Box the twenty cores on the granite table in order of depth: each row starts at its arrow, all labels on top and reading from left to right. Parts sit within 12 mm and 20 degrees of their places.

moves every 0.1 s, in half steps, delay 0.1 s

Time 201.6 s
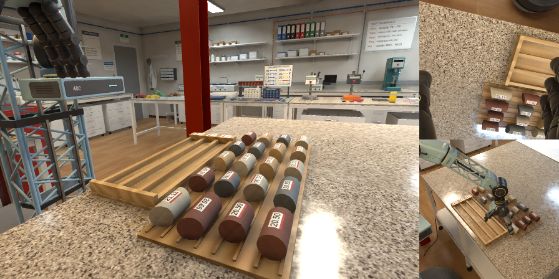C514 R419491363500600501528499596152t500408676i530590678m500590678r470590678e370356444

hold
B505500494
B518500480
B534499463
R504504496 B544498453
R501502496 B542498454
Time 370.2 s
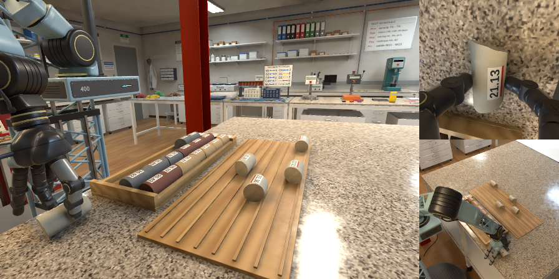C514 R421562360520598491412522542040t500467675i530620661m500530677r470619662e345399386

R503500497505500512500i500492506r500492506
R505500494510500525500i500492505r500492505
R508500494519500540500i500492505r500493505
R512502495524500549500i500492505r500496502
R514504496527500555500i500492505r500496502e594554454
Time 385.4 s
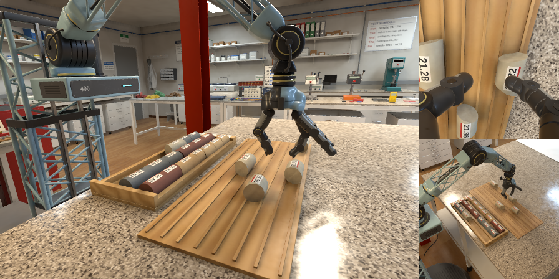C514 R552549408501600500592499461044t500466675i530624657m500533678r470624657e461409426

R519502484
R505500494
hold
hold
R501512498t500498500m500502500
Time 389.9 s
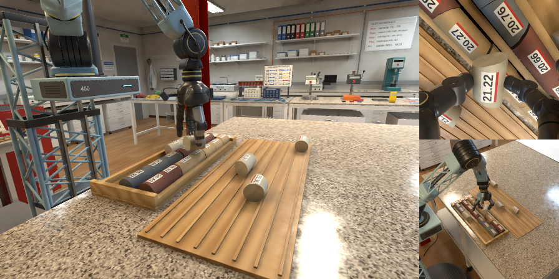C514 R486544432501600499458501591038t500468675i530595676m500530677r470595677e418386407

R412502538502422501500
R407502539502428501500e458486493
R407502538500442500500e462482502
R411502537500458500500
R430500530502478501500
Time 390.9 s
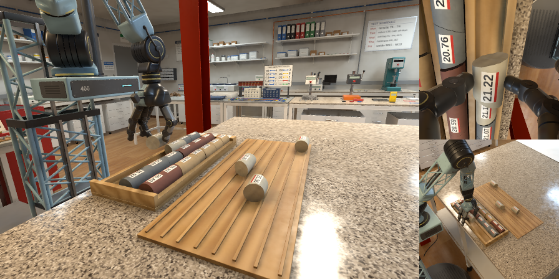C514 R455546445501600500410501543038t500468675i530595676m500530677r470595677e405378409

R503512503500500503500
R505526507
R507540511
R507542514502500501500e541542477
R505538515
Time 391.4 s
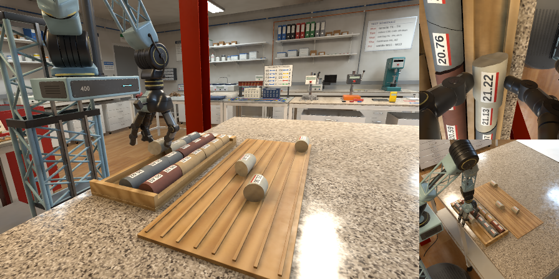C514 R456552446500600500410500543038t500468675i530595676m500530677r470595677e411382406

R505532510
R503524508
R502516507
R500508503
hold
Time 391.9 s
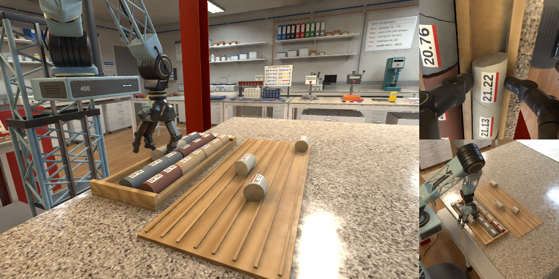C514 R457559449500600500410499543038t500468675i530595676m500530677r470595677e418390402

hold
R500500500t500520494i500499500m500470489
Rt500507498m500489497
R500496500t500499500i500501500m500500501
R500484500i500501500m500501500
R503466500t500499500
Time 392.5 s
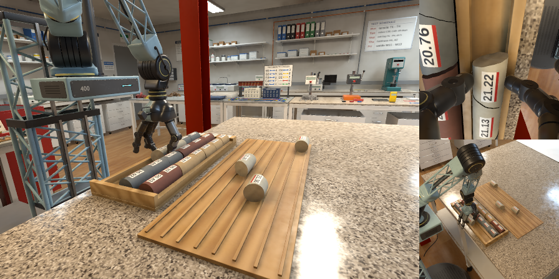C514 R457559449500600500410499543041t500467675i530596676m500531678r470595677e419391402

R516444493500502500500e464456524
R534434485500510500500i500512494m500501500r500512493e455456522
R559448474500534500500t500499500i500519489r500517491e474476512
R575470467502560501500i500522486m500501500r500520488
R580490465502578501500i500515489r500516489
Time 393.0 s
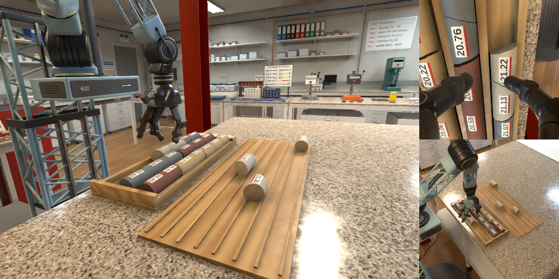C514 R465546445500600500418500557041t500466675i530609669m500531678r470607670e411382407

R571498469502586501500i500511491m500501500r500513490
R562502474500590500500i500507494r500510492
R555504476500590500500i500505496e536502520
R552504476500590500500e533502520
R549504476500590500500e533500523
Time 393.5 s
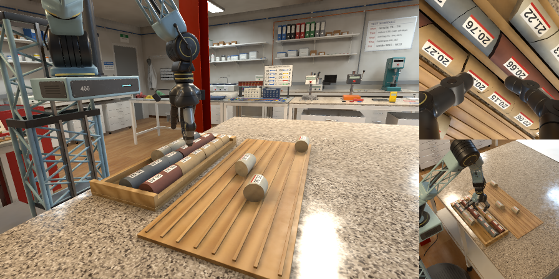C514 R482546438499600502482498598043t500466675i530624657m500532678r470624658e419383410

R548502478498592499500e536496528
R548502481498592499500e536496531
R547504479501592498500e536498531
R547504479501590498500e537500534
R548504478500590500500e540500534
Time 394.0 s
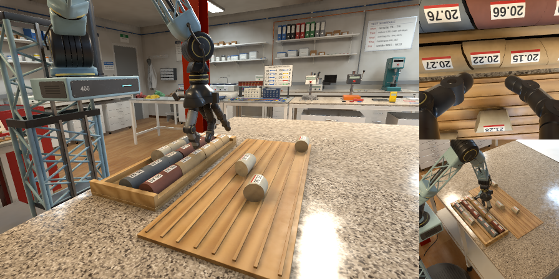C514 R494547433501600502560497580043t500466675i530624657m500532678r470624657e428383417

R549502479498590499500e541502535
R551504478498590499500e543502536
R554504477500590497500
R559504474500590497500
R564504471498586499500
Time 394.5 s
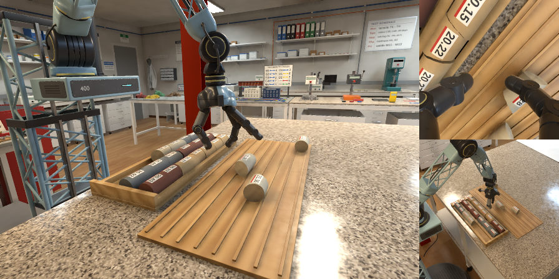C514 R508548427503600501599497511043t500466675i530624657m500532678r470624657e438384425

R571506469498576499500
R573506470498562499500
R562506474498538499500
R544502482498518499500
R521502491
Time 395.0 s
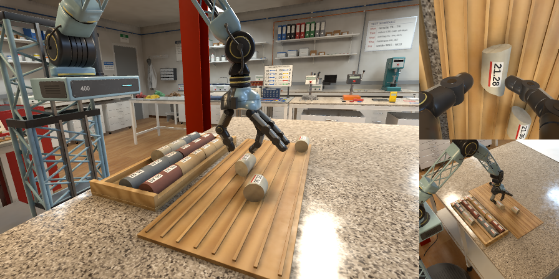C514 R525549420503600499591497458043t500466675i530624657m500532678r470624657e450390432

R507500498
hold
hold
R498512499t500498500m500502500
R498528496
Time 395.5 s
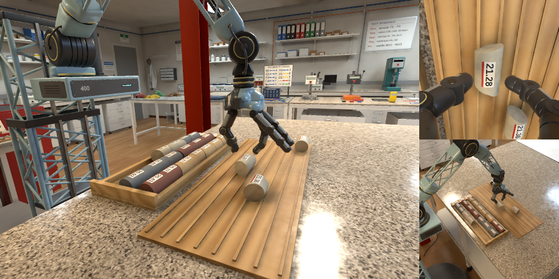C514 R526550419503600498590496457043t500466675i530624657m500532678r470624657e451391432

R500540497
R498542499
R498532499
R497522500
R500510500
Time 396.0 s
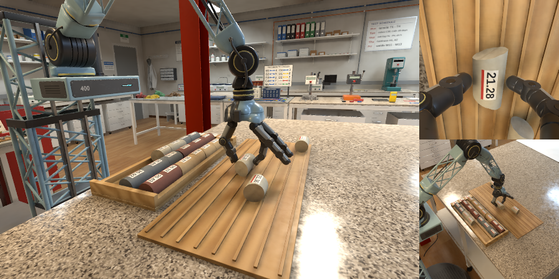C514 R526558419503600498590497457046t500464675i530624657m500534678r470624657e455397431

hold
R500500500
hold
Rt500501500m500499500
Rt500504500m500495500
Rt500508500m500492500
Rt500501500m500497500
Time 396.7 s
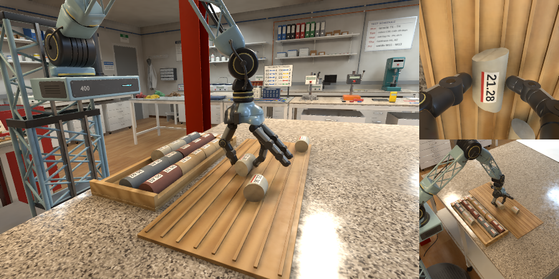C514 R526559419503600498590496457045t500465675i530624657m500533678r470624657e456397431

Rt500510497i500496504m500483495r500497503
Rt500519493i500493506m500469487r500493506
R500500500t500525491i500493506m500462483
R500492500i500492506m500464484r500492506
R500480500t500527491i500492506m500462484r500492506e485490493
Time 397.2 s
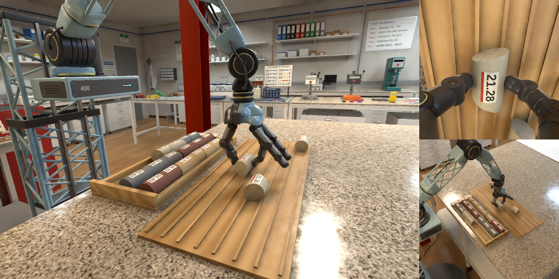C514 R526559419503600498590496457039t500467675i530619662m500530677r470619662e456397431

R499460502i500492506r500492506e475476495
R492442501i500492505r500492505e466462503
R465428504t500526491i500492505r500492505e454444511
R437428509i500493505r500494504e439432513
R407448510i500492504r500493504e436432514
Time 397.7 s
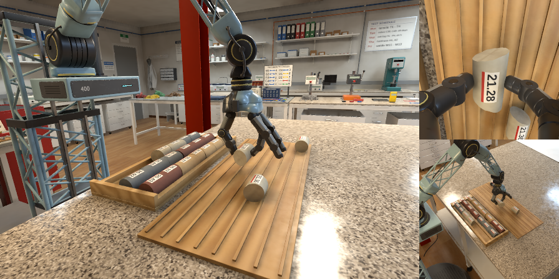C514 R524549419503600498590496457039t500468675i530607670m500530677r470607670e449390431

R395472512i500495503e440442512
R389492513i500500499r500497501e447452510
R388500514501500498500i500498501r500497501e453460509
R386504513e456464512
R388504514i500495502r500496502e457466513
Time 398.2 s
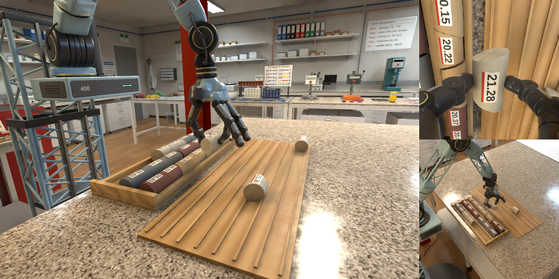C514 R498543422505600498590495457038t500468675i530602673m500530677r470600674e434375435

R389504516500500500500i500497501r500496502e460470513
R388502514e463470513
R386502513500500500500i500497501r500497501e464472514
R389504513e467476514
R393504514500500500500e473482513
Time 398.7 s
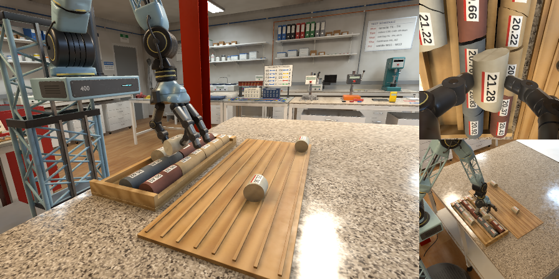C514 R469544426506600497590493457038t500468675i530596676m500530677r470595676e424367438

R402502513e477484512
R424502512e485488508
R449500507e489496507
R477500502e495498503
R492498501e497500503
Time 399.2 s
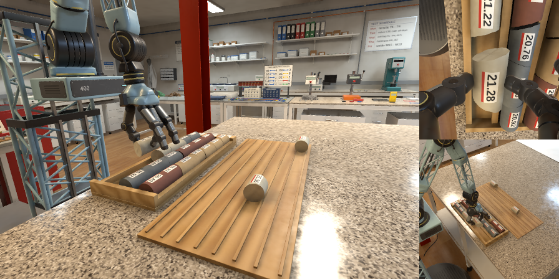C514 R447545428507600497590493457038t500468675i530594676m500530677r470594676e419363441

hold
hold
R503512505
R505526512
R508540518
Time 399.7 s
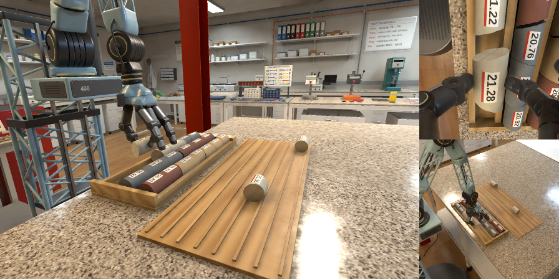C514 R446546429506600497590493457038t500468675i530594676m500530677r470594676e420364441

R508542518
R507542516
R505536512
R505526510
R502516507
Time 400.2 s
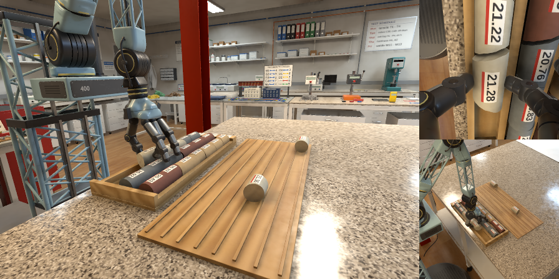C514 R448557433506600498590493457038t500468675i530594676m500530677r470594676e436373441

R499508504
R499504502499500502500
R499502502
hold
R500498500500500500500
